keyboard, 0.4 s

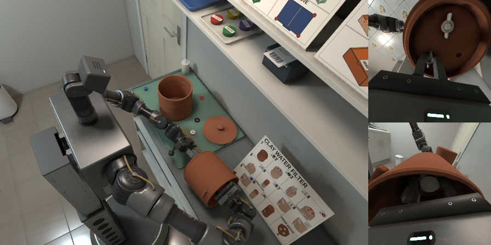R 150 1165 516, -58 7 81, 69 -49 53, 51. L 76 1175 622, 59 -7 -81, 61 69 38, 21. Base. Camera 1317, 1 81 58, 100 -1 0

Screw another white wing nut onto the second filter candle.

R> d1 k6 e1 j10 x10 L> d1 w1 i6 q1 l9 x21
